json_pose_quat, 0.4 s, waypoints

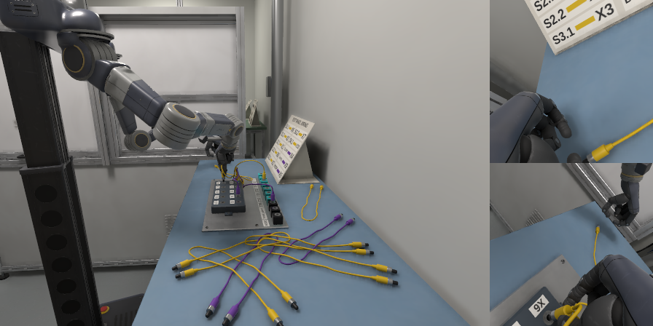R 482 -47 83, 6 3 -100, 1 100 4, 1, tips 15 36 124, 16 58 126, 7 45 63, -10 42 56, -22 42 51. L 545 315 56, 1 0 -100, -100 -9 -1, 10, tips 18 -29 106, 17 -65 108, 7 -43 74, -10 -40 66, -22 -39 60. Base. Camera 190 -1059 405, 34 90 -26, 93 -36 -1
{"right": {"position": [0.482, -0.047, 0.083], "rotation": [0.031, 0.003, 0.999, 0.018], "gripper": 0.001, "thumb": [0.015, 0.036, 0.124], "index": [0.016, 0.058, 0.126], "middle": [0.007, 0.045, 0.063], "ring": [-0.010, 0.042, 0.056], "little": [-0.022, 0.042, 0.051]}, "left": {"position": [0.545, 0.315, 0.056], "rotation": [0.002, -0.739, 0.674, -0.003], "gripper": 0.010, "thumb": [0.018, -0.029, 0.106], "index": [0.017, -0.065, 0.108], "middle": [0.007, -0.043, 0.074], "ring": [-0.010, -0.040, 0.066], "little": [-0.022, -0.039, 0.060]}, "base": [0.000, 0.000, 0.000]}

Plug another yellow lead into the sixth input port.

{"right": {"position": [0.482, -0.048, 0.084], "rotation": [0.033, 0.003, 0.999, 0.020], "gripper": 0.000, "thumb": [0.018, 0.060, 0.113], "index": [0.021, 0.032, 0.114], "ring": [-0.011, 0.042, 0.056], "little": [-0.021, 0.041, 0.051]}, "left": {"position": [0.545, 0.315, 0.052], "rotation": [0.002, -0.739, 0.674, -0.002], "gripper": 0.011, "thumb": [0.017, -0.029, 0.106], "index": [0.017, -0.064, 0.107], "middle": [0.007, -0.043, 0.075], "little": [-0.021, -0.039, 0.059]}}
